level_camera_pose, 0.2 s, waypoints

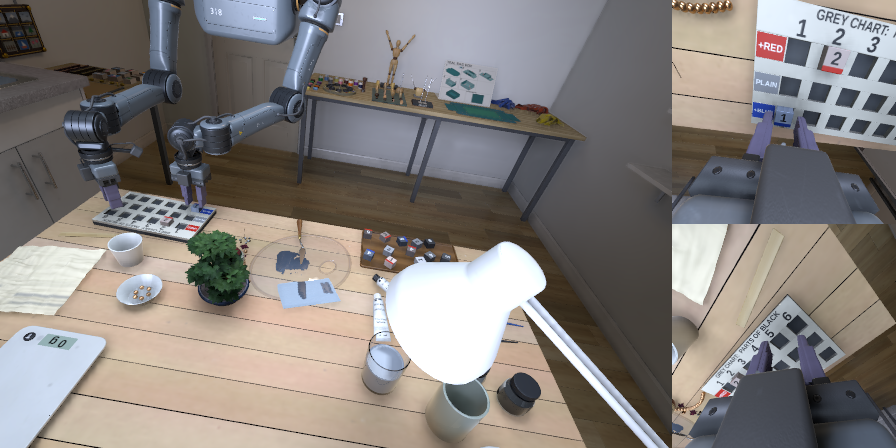R -554 545 738, 0 100 0, -72 0 70, 38. L -355 565 804, 0 100 1, -99 0 15, 32. Base. Camera 616, 8 59 80, 99 -13 0
R361636435500600500428500570038 L411641451500600501401500515032 B500500500

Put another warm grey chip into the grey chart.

R362636435 L411641451500600501401500516038
